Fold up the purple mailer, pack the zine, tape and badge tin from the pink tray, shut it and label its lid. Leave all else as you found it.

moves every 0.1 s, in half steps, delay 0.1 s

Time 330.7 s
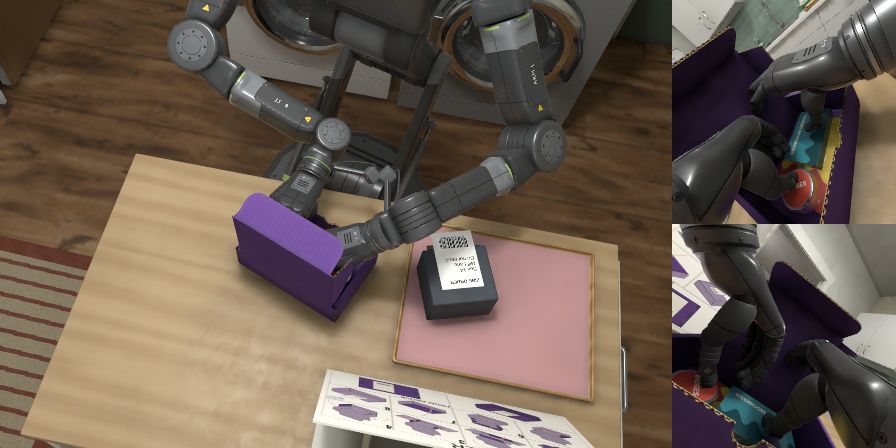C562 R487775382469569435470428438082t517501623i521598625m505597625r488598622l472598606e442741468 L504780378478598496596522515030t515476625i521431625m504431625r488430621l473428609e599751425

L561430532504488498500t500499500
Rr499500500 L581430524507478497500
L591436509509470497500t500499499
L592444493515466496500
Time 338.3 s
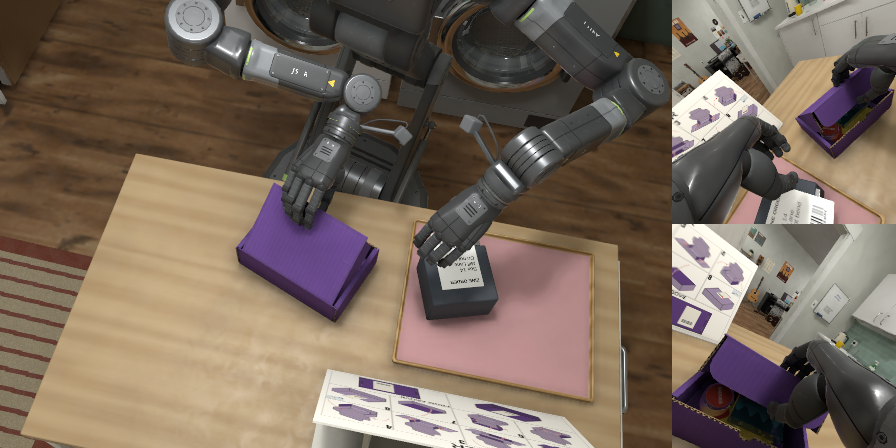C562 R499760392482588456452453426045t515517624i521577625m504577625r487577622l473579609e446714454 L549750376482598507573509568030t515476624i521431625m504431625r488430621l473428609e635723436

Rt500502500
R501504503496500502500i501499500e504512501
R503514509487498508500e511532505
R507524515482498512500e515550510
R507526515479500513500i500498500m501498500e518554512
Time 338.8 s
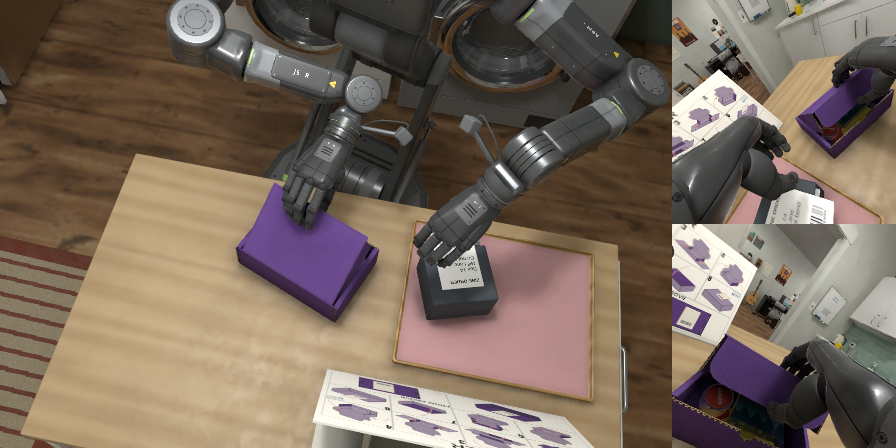C562 R500761392480586453453449428045t515517624i521577625m504577625r487577622l473579609e446717455 L549750376482598507573509568030t515476624i521431625m504431625r488430621l473428609e635723436

R507526512484500509500t500502501e518550512
R503524509e511540512
R501520503505500496500e500532514
R497520498517500490500m500498500e493534517
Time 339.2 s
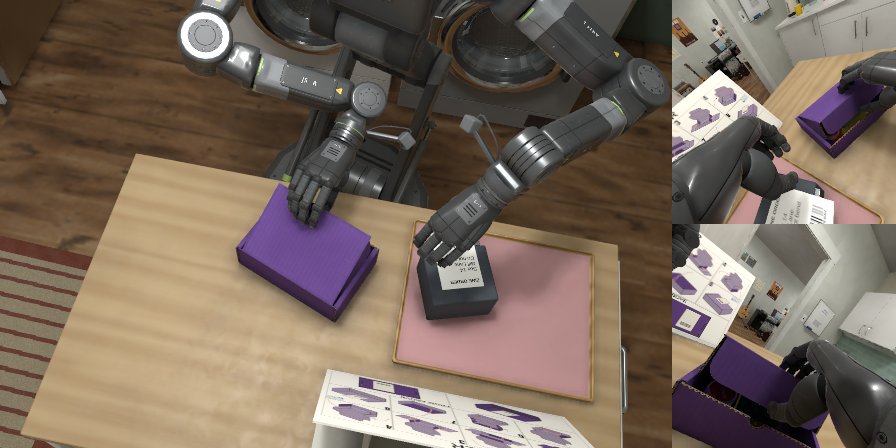C562 R501766394475579444457439433045t515516625i521576625m505577625r487577622l473579609e449726457 L549750376482598507573509568030t515476624i521431625m504431625r488430621l473428609e635723436

R495516497523500484500t501503499e491534520
R496512499525500485500t501504499e491534520
R497506501523500484500i499500500m499498500e494526515
R497506501523500484500t500504499
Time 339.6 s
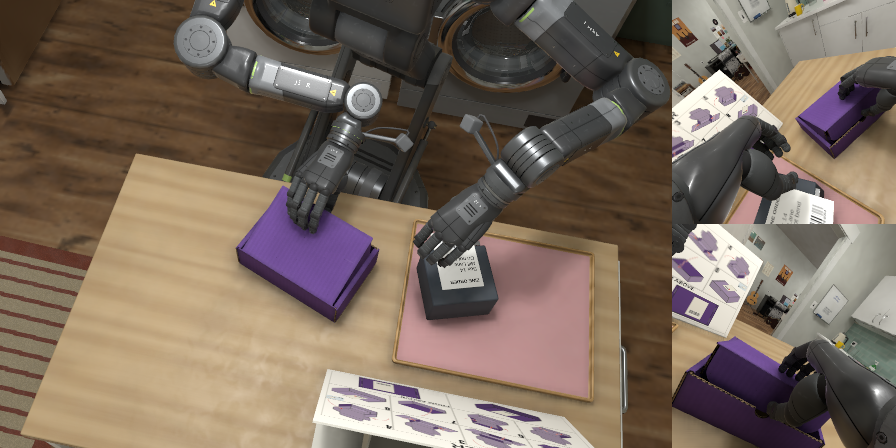C562 R501769394482587455453452426045t515516625i521575625m505576625r487577622l473579609e447732461 L549750376482598507573509568030t515476624i521431625m504431625r488430621l473428609e635723436

R496504499523500484500i500501500
R496504499522500486500
R497504501518500488500
hold
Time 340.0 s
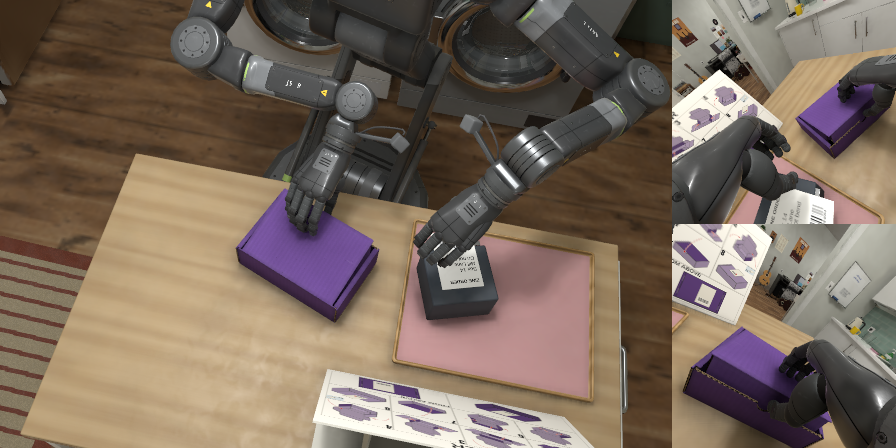C562 R502770394491595470449469420043t515518624i521576625m504576625r487577622l473579609e446734462 L549750376482598507573509568030t515476624i521431625m504431625r488430621l473428609e635723436

hold
R498500503
hold
Rt499499500i500503500m500501500r500502500l500502500
R501504506503500499500t499492500i500508500m500508500r500508500l500508500
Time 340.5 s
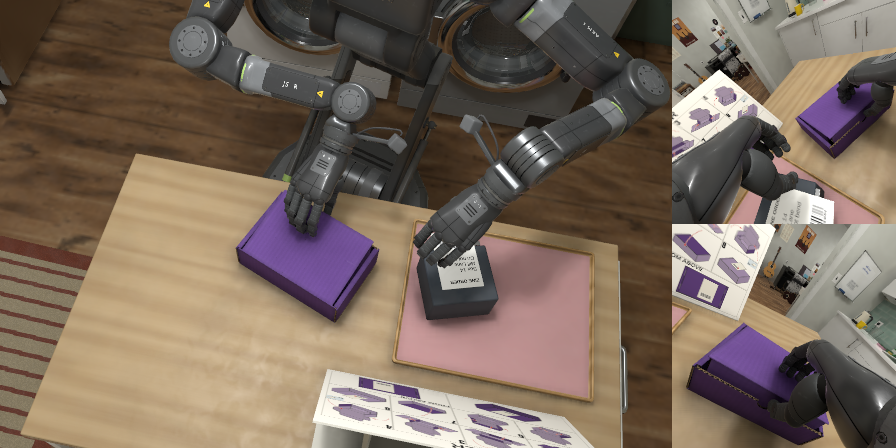C562 R501770395493596473448474419043t515518624i521576625m504576625r487577622l473579609e446734462 L549750376482598507573509568030t515476624i521431625m504431625r488430621l473428609e635723436

R503508509t499487500i500511500m499513500r500510500
R505512511503500499500t500489500i500508500m499513500r500508500
R506512509503500499500m500509500
R506512509t501499500m500505500
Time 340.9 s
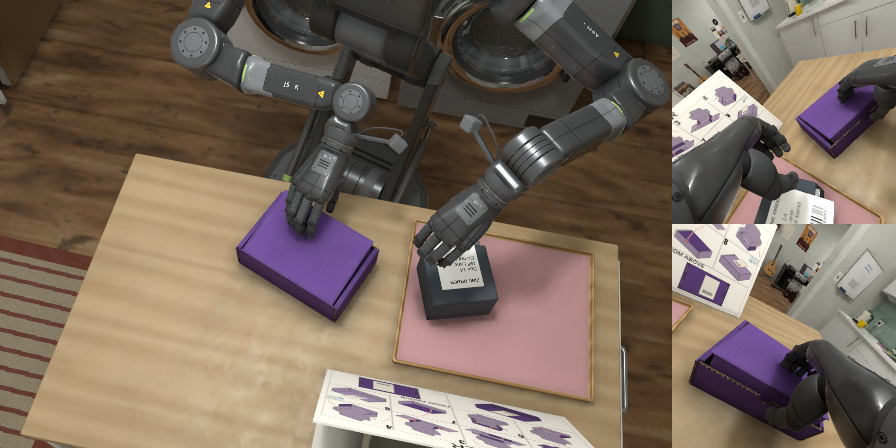C562 R502772396493597475448475418065t514508624i521586626m503588625r487587622l473587609e446735463 L549750376482598507573509567030t515476624i521431625m504431625r488430621l473428609e635723436

R507510512506500499500
R507510512m500500501
R507510512506500499500m500496501
R507510512m501494501
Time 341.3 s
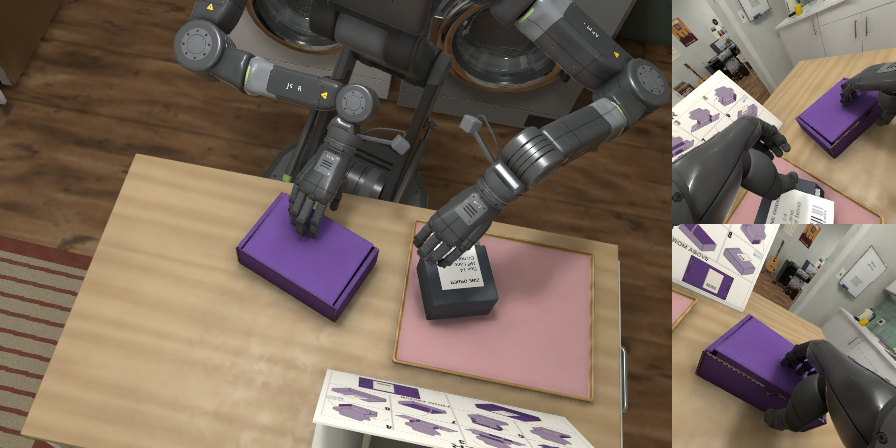C562 R503774398493597478448477418070t515506624i521588625m503595625r487588622l473587609e447736463 L549750376482598507573509568030t515476624i521431625m504431625r488430621l473428609e635723436

R505510511503502499500m501492500
R503508507m501492500
R501506503m500493500
R501508503m500493500
